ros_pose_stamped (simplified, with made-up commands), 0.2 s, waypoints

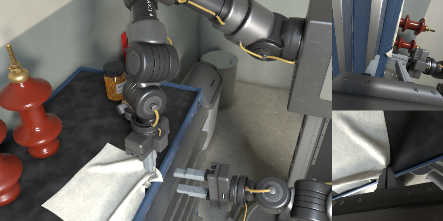R 411 -466 23, 0 -1 -100, -98 21 0, 2. L 425 -382 11, 3 -99 -12, 0 -12 99, 45. Camera 934 -201 656, -72 -30 -62, -35 93 -4
right_pose: {position: {x: 0.4113, y: -0.4659, z: 0.0233}, orientation: {x: 0.629, y: -0.777, z: 0.003, w: 0.001}}
right_gripper: {position: 0.0023}
left_pose: {position: {x: 0.4250, y: -0.3818, z: 0.0113}, orientation: {x: 0.749, y: 0.012, z: 0.012, w: 0.663}}
left_gripper: {position: 0.0452}

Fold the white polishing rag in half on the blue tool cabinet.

right_pose: {position: {x: 0.4114, y: -0.4655, z: 0.0234}, orientation: {x: 0.629, y: -0.778, z: 0.002, w: 0.001}}
right_gripper: {position: 0.0000}
left_pose: {position: {x: 0.4291, y: -0.4016, z: 0.0122}, orientation: {x: 0.748, y: 0.012, z: 0.014, w: 0.663}}
